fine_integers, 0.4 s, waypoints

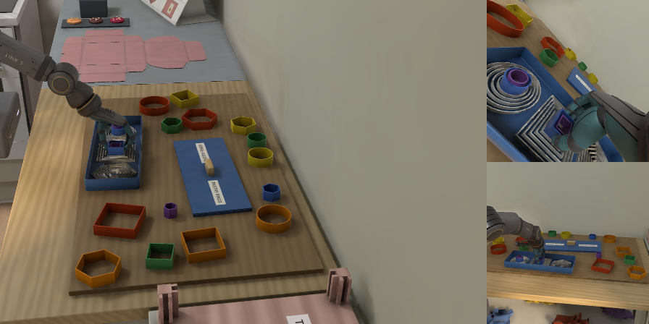R 468 -237 899, 2 -2 -100, 100 -7 2, 34, tips 12 15 104, 18 62 105, 3 63 105. Base. Camera 513 -1652 1661, 17 85 -50, 98 -18 3
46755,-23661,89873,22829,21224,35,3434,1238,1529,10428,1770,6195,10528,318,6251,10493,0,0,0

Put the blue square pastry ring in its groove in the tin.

46736,-23595,89723,22840,21224,32,1975,1331,1535,10426,1770,6097,10528,318,6153,10494,-8,-12,-1
